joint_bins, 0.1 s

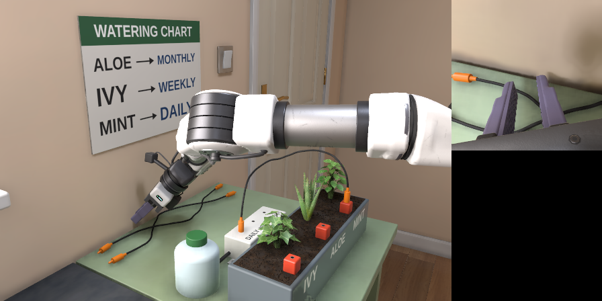R joints -21 91 117 76 133 64 -102, 951 -75 49, 64 30 -71, 42 -91 0, 24. Torso joints 676. Base. Camera 275 575 492, 51 -81 -29, -85 -53 0

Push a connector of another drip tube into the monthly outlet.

128 127 129 127 129 127 128 54 128 128 128 128
